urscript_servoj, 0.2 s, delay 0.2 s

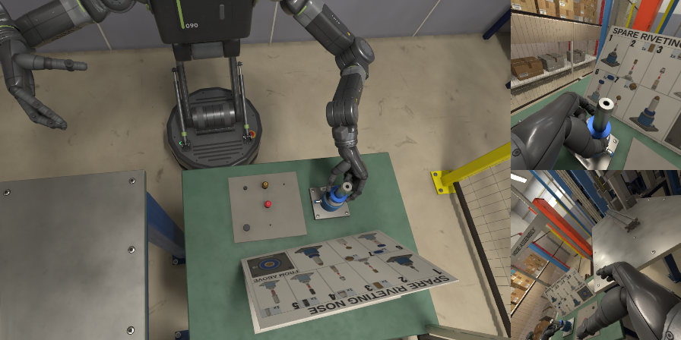R joints 39 71 14 122 -88 66 -85, 432 -284 386, 35 91 -24, 91 -39 -13, 96, tips 15 -12 123, 21 106 124, 4 106 125, -13 107 122, -28 104 102. L joints 50 49 -36 101 28 -67 101, 635 301 96, 55 -45 -71, -64 -77 -1, 28, tips 15 -16 124, 15 -73 125, 7 -45 62, -10 -43 56, -22 -42 51. Torso joints 246. Base. Camera 825 -33 911, -33 13 -93, 17 98 7
servoj([0.6760, 1.2314, 0.2437, 2.1213, -1.5414, 1.1579, -1.4813]) # right
rq_move(0) # right
set_thumb([0.015, -0.012, 0.123]) # right
set_index([0.021, 0.106, 0.124]) # right
set_middle([0.004, 0.106, 0.125]) # right
set_ring([-0.013, 0.107, 0.122]) # right
set_little([-0.028, 0.104, 0.102]) # right
servoj([0.8694, 0.8470, -0.6264, 1.7627, 0.4833, -1.1690, 1.7586]) # left
rq_move(181) # left
set_thumb([0.015, -0.016, 0.124]) # left
set_index([0.015, -0.073, 0.125]) # left
set_middle([0.007, -0.045, 0.062]) # left
set_ring([-0.010, -0.043, 0.056]) # left
set_little([-0.022, -0.042, 0.051]) # left
set_torso([0.246])
set_base([0.000, 0.000, 0.0000])

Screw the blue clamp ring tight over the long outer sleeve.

servoj([0.8888, 0.9238, -0.6300, 1.6478, 0.8439, -0.9298, 1.3695]) # left
rq_move(222) # left
set_thumb([0.015, -0.029, 0.122]) # left
set_index([0.016, -0.061, 0.122]) # left
set_ring([-0.010, -0.044, 0.055]) # left
set_base([0.000, 0.000, 0.0005])
